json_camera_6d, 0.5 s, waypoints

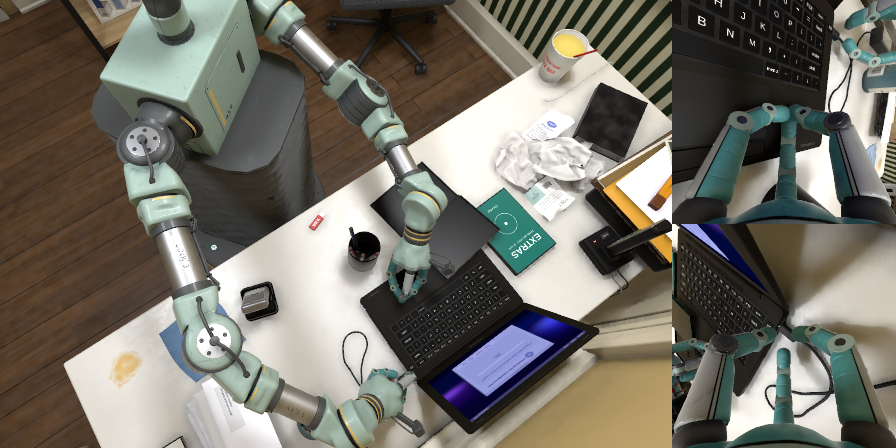R 143 346 966, 51 -4 86, -68 59 44, 22, tips 0 -19 146, 17 9 146, -17 9 146. L 159 166 1041, -13 88 45, -14 44 -89, 3, tips 0 14 146, 7 3 143, -6 3 143. Base. Camera 1065, -1 -32 -95
{"right": {"position": [0.143, 0.346, 0.966], "rotation": [0.522, 0.810, -0.268, -0.684, 0.585, 0.436], "gripper": 0.022, "thumb": [0.000, -0.019, 0.146], "index": [0.017, 0.009, 0.146], "middle": [-0.017, 0.009, 0.146]}, "left": {"position": [0.159, 0.166, 1.041], "rotation": [0.982, 0.176, -0.071, -0.142, 0.435, -0.889], "gripper": 0.003, "thumb": [0.000, 0.014, 0.146], "index": [0.007, 0.003, 0.143], "middle": [-0.006, 0.003, 0.143]}, "base": [0.000, 0.000, 0.000]}

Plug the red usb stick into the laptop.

{"right": {"position": [0.083, 0.299, 0.917], "rotation": [0.058, 0.964, -0.259, -0.976, 0.110, 0.190], "gripper": 0.024, "thumb": [0.000, -0.020, 0.146], "index": [0.018, 0.010, 0.146], "middle": [-0.017, 0.009, 0.146]}, "left": {"position": [0.158, 0.169, 1.050], "rotation": [0.982, 0.176, -0.066, -0.139, 0.445, -0.885], "gripper": 0.001, "thumb": [0.000, 0.010, 0.145], "index": [0.006, -0.003, 0.145], "middle": [-0.004, -0.004, 0.144]}, "base": [0.000, 0.000, 0.000]}
